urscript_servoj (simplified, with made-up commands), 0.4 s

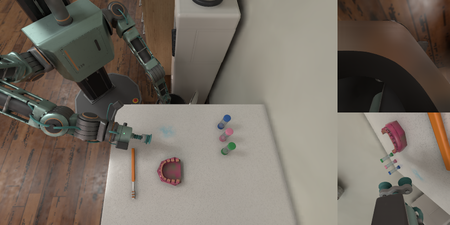R joints 143 21 26 94 -12 3 62, 711 -106 999, 75 58 -32, -37 -3 -93, 40. L joints 59 -2 -8 56 -5 -1 -78, 425 260 202, 5 1 -100, -99 -9 -5, 40. Torso joints 432. Camera 869 -188 1559, -29 32 -90, 71 70 2
right: servoj([2.4978, 0.3699, 0.4535, 1.6464, -0.2035, 0.0481, 1.0802])
right: rq_move(0)
left: servoj([1.0351, -0.0398, -0.1466, 0.9702, -0.0938, -0.0152, -1.3651])
left: rq_move(0)
set_torso([0.432])

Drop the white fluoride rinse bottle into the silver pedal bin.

left: servoj([1.3588, -0.0738, -0.1486, 1.4477, -0.1193, 0.1311, -1.3880])
